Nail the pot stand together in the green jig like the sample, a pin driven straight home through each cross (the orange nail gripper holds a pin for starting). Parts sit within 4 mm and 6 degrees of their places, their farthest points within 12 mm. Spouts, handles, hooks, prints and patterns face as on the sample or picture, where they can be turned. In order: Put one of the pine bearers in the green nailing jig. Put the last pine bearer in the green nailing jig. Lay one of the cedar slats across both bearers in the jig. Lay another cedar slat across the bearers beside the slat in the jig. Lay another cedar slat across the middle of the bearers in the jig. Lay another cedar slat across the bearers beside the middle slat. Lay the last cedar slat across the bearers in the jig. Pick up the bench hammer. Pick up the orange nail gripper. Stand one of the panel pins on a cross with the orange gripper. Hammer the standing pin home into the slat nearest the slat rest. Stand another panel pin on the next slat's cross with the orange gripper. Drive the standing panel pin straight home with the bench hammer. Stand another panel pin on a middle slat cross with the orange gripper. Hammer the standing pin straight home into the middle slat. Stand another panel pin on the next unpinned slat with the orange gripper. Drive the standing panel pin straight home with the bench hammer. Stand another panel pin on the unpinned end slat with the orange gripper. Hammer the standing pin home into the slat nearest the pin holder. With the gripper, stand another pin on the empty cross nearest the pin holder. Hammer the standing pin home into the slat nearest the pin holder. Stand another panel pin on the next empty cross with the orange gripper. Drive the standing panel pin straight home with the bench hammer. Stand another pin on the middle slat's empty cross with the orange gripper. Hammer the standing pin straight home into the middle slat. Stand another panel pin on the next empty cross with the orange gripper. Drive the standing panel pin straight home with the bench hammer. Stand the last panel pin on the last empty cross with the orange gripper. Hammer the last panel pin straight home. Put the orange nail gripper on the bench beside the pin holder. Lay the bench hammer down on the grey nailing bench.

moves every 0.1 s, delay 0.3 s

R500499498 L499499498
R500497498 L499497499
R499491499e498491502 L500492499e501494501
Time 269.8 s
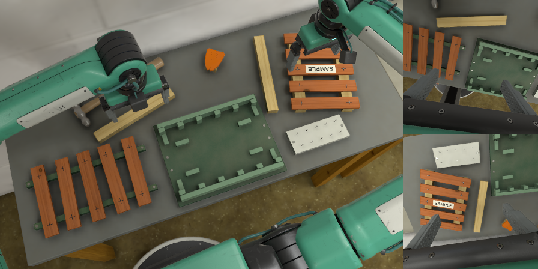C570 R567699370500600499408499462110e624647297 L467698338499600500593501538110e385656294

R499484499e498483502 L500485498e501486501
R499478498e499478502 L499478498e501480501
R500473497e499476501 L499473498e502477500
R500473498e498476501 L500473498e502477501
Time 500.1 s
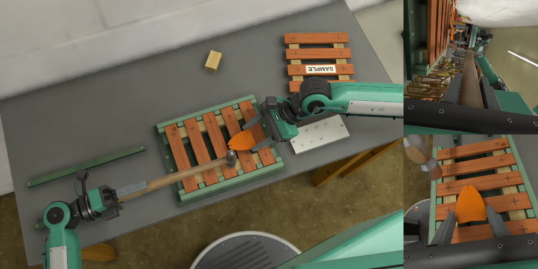C570 R533746337436573476465500594055e659693335 L469729302594492533493400497032e433736192

L502495500501500497500
L508479503503500491500
L515462506505500485500e510508509
L518453506506500483500e513509511
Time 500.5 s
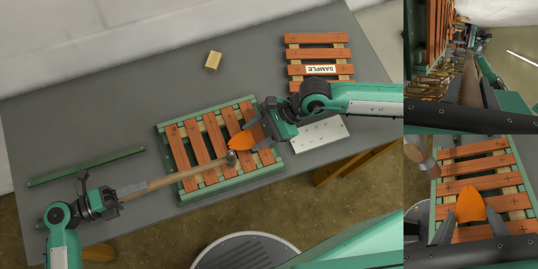C570 R533746337436573476465500594055e659693335 L469729302594491532492400497032e434736192

L513466503505500488500e511508509
L494546497496501512500e492495498
L479609491489501531500e478485492
L492527496497500507500e495496498
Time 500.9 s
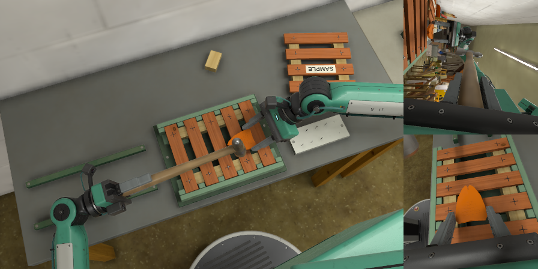C570 R533746337436573476465500594055e659693335 L474717304592476532477403492032e437739194

L513418504510500474500e520514509
L508474500503500493500e505504503
L487576492492501521500e488491495
L494523497497500506500e495497498
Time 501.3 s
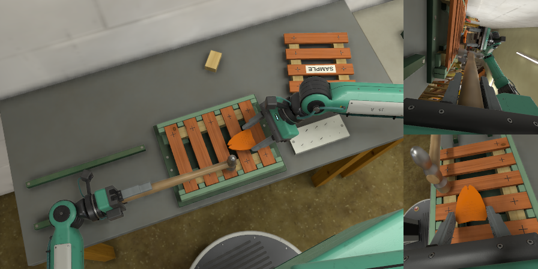C570 R533746337437574476465500594055e659693335 L471735303594494533494400498032e434736193

L512417504510500473500e520515510
L506474500503500493500e505503502
R502499499 L487574492493500520500e488491495
L495523496497500506500e496497498
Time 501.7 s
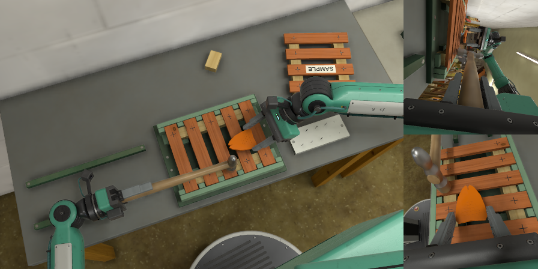C570 R533746337436573476465500594055e659693335 L472735303594494532494400498032e434736193

L512418504509500474500e519514510
L506475500503500493500e505504503
L487575492493501520500e488492496
L495522497497500506500e496497499
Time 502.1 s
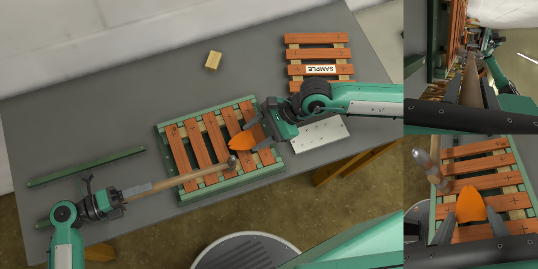C570 R533746336436573476465500594055e659694335 L471735303594494533495400498033e434736193

L512416504510500473500e521514510
L506470500504500492500e506504503
L486575492493501520500e488492495
L488544494495500512500e491494496
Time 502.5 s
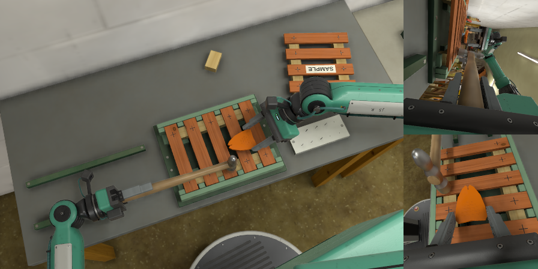C570 R533746337436573476465500594055e659693335 L471736303594495533495400498032e434736193

L502447500506500483500e510507504
L505451499505500486500e507505502
L495501495501501498500e500500500
L491520496498500504500e497498499
